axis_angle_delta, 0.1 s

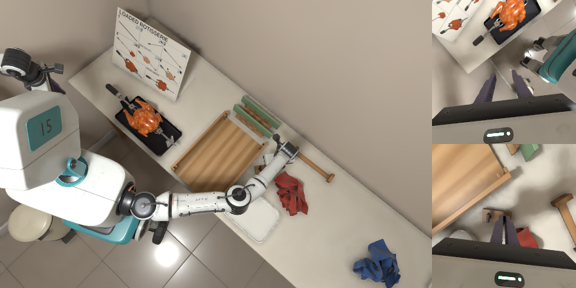R 430 -669 45, 0 0 -100, 43 -90 0, 7. L 311 206 348, 9 0 -100, -76 -64 -7, 46. Base. Camera 14 -418 1286, 33 3 -94, 32 -94 9

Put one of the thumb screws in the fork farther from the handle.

right position: 0.0 0.0 1.0; gripper: 0.0
base: 0.0 0.0 0.0
